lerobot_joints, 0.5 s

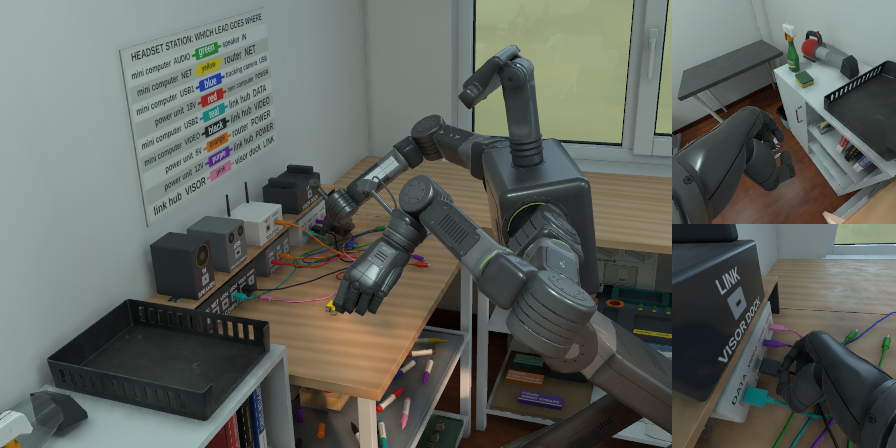R joints 98 66 -119 91 -140 81 -6, 515 -576 15, 54 -28 -79, -47 -88 -1, 0, tips 17 39 106, 19 53 107, 6 45 63, -10 43 56, -22 42 51. L joints 138 81 -101 140 -108 100 -61, 400 334 268, 35 -22 -91, -53 -85 0, 7, tips 17 -31 107, 18 -62 108, 6 -43 74, -10 -40 66, -22 -39 60. Torso joints 190. Base. Camera 331 1512 907, 6 -92 -38, -100 -5 -6
{"right_j1.pos": 98.3, "right_j2.pos": 66.3, "right_j3.pos": -119.0, "right_j4.pos": 90.9, "right_j5.pos": -139.8, "right_j6.pos": 80.9, "right_j7.pos": -6.5, "right_grip.pos": 0, "right_thumb_x.pos": 16.6, "right_thumb_y.pos": 39.5, "right_thumb_z.pos": 105.5, "right_index_x.pos": 19.2, "right_index_y.pos": 52.7, "right_index_z.pos": 107.1, "right_middle_x.pos": 6.4, "right_middle_y.pos": 45.0, "right_middle_z.pos": 63.0, "right_ring_x.pos": -9.9, "right_ring_y.pos": 43.3, "right_ring_z.pos": 56.1, "right_little_x.pos": -22.1, "right_little_y.pos": 41.8, "right_little_z.pos": 50.8, "left_j1.pos": 138.2, "left_j2.pos": 81.2, "left_j3.pos": -100.9, "left_j4.pos": 140.3, "left_j5.pos": -108.3, "left_j6.pos": 100.2, "left_j7.pos": -61.3, "left_grip.pos": 7, "left_thumb_x.pos": 17.3, "left_thumb_y.pos": -31.4, "left_thumb_z.pos": 106.7, "left_index_x.pos": 17.8, "left_index_y.pos": -62.5, "left_index_z.pos": 107.6, "left_middle_x.pos": 6.0, "left_middle_y.pos": -43.4, "left_middle_z.pos": 73.7, "left_ring_x.pos": -9.8, "left_ring_y.pos": -40.2, "left_ring_z.pos": 66.1, "left_little_x.pos": -21.7, "left_little_y.pos": -38.7, "left_little_z.pos": 59.6, "t1.pos": 190.3, "forward.pos": 0.0, "left.pos": 0.0, "turn_left.pos": 0.0}

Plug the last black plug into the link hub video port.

{"right_j1.pos": 100.2, "right_j2.pos": 65.7, "right_j3.pos": -118.1, "right_j4.pos": 88.3, "right_j5.pos": -134.4, "right_j6.pos": 81.8, "right_j7.pos": -15.3, "right_grip.pos": 0, "right_thumb_x.pos": 22.8, "right_thumb_y.pos": 67.0, "right_thumb_z.pos": 83.3, "right_index_x.pos": 25.5, "right_index_y.pos": 27.8, "right_index_z.pos": 85.3, "right_middle_x.pos": 6.4, "right_middle_y.pos": 45.0, "right_middle_z.pos": 63.0, "right_ring_x.pos": -9.9, "right_ring_y.pos": 43.5, "right_ring_z.pos": 56.0, "right_little_x.pos": -21.5, "right_little_y.pos": 42.0, "right_little_z.pos": 51.5, "left_j1.pos": 138.1, "left_j2.pos": 81.2, "left_j3.pos": -100.9, "left_j4.pos": 140.2, "left_j5.pos": -108.3, "left_j6.pos": 100.2, "left_j7.pos": -61.3, "left_grip.pos": 7, "left_thumb_x.pos": 17.1, "left_thumb_y.pos": -31.5, "left_thumb_z.pos": 106.6, "left_index_x.pos": 17.4, "left_index_y.pos": -62.7, "left_index_z.pos": 107.5, "left_middle_x.pos": 5.8, "left_middle_y.pos": -43.7, "left_middle_z.pos": 74.1, "left_ring_x.pos": -10.0, "left_ring_y.pos": -40.2, "left_ring_z.pos": 66.5, "left_little_x.pos": -21.5, "left_little_y.pos": -38.6, "left_little_z.pos": 59.6, "t1.pos": 190.4, "forward.pos": 0.1, "left.pos": 0.0, "turn_left.pos": 0.0}
